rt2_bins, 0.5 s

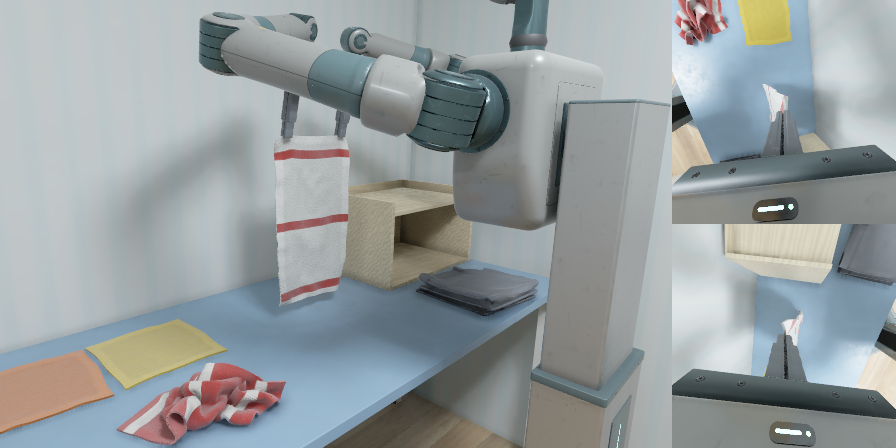R 656 -117 527, 21 0 -98, -98 -1 -21, 3. L 655 87 529, 21 1 -98, 98 0 21, 2. Base. Camera -346 895 563, 69 -69 -22, -70 -71 1

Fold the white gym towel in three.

0 147 128 94 129 120 128 251 147 128 94 129 119 128 253 128 128 128
